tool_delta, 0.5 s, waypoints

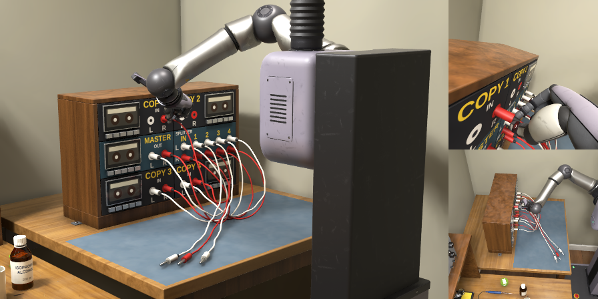R -139 267 1804, -28 79 55, 72 -21 66, 0, tips 12 31 104, 14 48 105, 6 36 57, -8 34 51. Base. Camera 1334, 0 19 98, 100 0 0

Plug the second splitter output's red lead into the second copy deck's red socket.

R471483458503487511511t502492501i499508500m500500505r500500505 B500500500
